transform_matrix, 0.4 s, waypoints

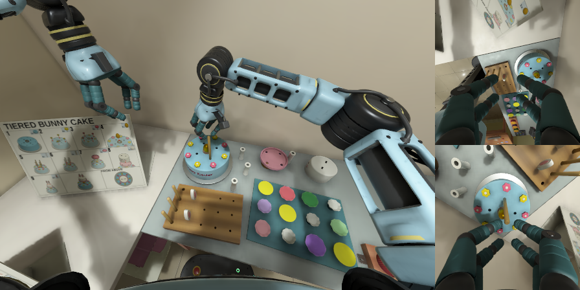R 501 33 234, 13 15 -98, -50 86 7, 17, tips 19 -15 130, 19 18 131, -19 14 131, -19 -14 131. L 443 233 362, -8 -16 -98, 89 -46 0, 29, tips 19 23 131, 19 -22 131, -19 -22 131, -19 23 131. Base. Camera 132 0 579, 66 -1 -75, -1 -100 0
right matrix: -0.856 -0.500 0.129 0.501 -0.482 0.864 0.149 0.033 -0.186 0.066 -0.980 0.234; gripper: 0.017; thumb: 0.019 -0.015 0.130; index: 0.019 0.018 0.131; middle: -0.019 0.014 0.131; ring: -0.019 -0.014 0.131
left matrix: 0.448 0.890 -0.085 0.443 0.876 -0.456 -0.160 0.233 -0.181 -0.003 -0.984 0.362; gripper: 0.029; thumb: 0.019 0.023 0.131; index: 0.019 -0.022 0.131; middle: -0.019 -0.022 0.131; ring: -0.019 0.023 0.131
base: 0.000 0.000 0.000

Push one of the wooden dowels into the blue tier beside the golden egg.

right matrix: -0.855 -0.502 0.132 0.500 -0.483 0.863 0.151 0.034 -0.189 0.066 -0.980 0.238; gripper: 0.013; thumb: 0.019 -0.013 0.131; index: 0.019 0.014 0.131; middle: -0.019 0.012 0.131; ring: -0.019 -0.013 0.131
left matrix: 0.448 0.890 -0.085 0.443 0.876 -0.456 -0.159 0.233 -0.181 -0.003 -0.984 0.362; index: 0.019 -0.023 0.132; middle: -0.019 -0.023 0.132; ring: -0.019 0.023 0.132
base: 0.001 0.001 0.000
